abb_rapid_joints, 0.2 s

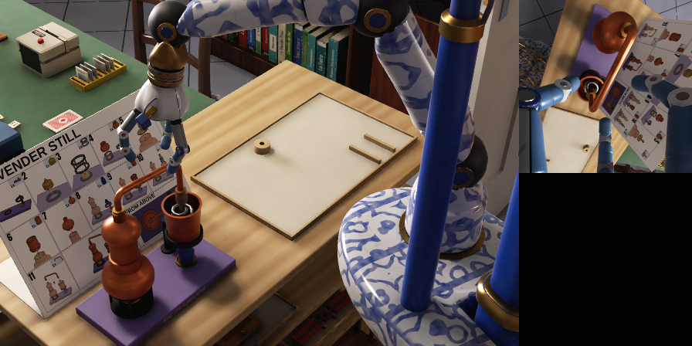R joints -61 22 -5 82 8 66 38, 321 456 331, 1 19 -98, 96 27 6, 70, tips 0 -43 147, 37 22 146, -37 21 147. Torso joints 527. Base. Camera -781 841 1221, 68 -37 -63, -48 -88 0
MoveAbsJ [-61.2,22.4,-5.0,82.4,8.3,66.2,37.9], vmax, fine, tool0;
g_MoveTo 69.8;
Set_thumb [0.0,-42.8,146.7];
Set_index [37.3,21.7,146.4];
Set_middle [-37.0,21.1,146.7];
Set_torso [527.0];
Set_base [0.0,0.0,0.0];

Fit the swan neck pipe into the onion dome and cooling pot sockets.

MoveAbsJ [-61.7,16.9,-4.9,84.3,7.4,69.9,39.0], vmax, fine, tool0;
g_MoveTo 70.2;
Set_thumb [0.0,-43.1,146.7];
Set_index [37.5,21.6,146.3];
Set_middle [-37.3,21.3,146.8];
Set_base [0.1,0.1,0.0];
